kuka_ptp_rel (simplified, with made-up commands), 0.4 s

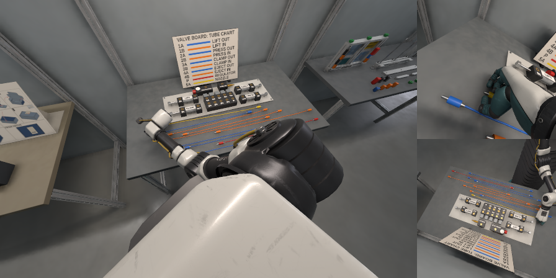R joints 23 -7 65 -21 -52 43, 590 -187 -4, 10 18 -98, 86 -50 0, 12, tips 17 26 106, 18 65 107, 6 43 70, -9 40 63, -21 40 56. Torso joints 429. Base. Head -45 60. Camera 41 -50 695, 35 -35 -87, -71 -71 0

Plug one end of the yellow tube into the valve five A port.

PTP_REL {A1 -1.37, A2 1.17, A3 2.47, A4 1.76, A5 -0.83, A6 -1.21}
GRIP(10.4)
SET_middle({middle_x 0.0, middle_y -0.3, middle_z 1.6})
SET_ring({ring_x 0.0, ring_y -0.2, ring_z 1.3})
SET_little({little_x -0.1, little_y -0.3, little_z 1.0})
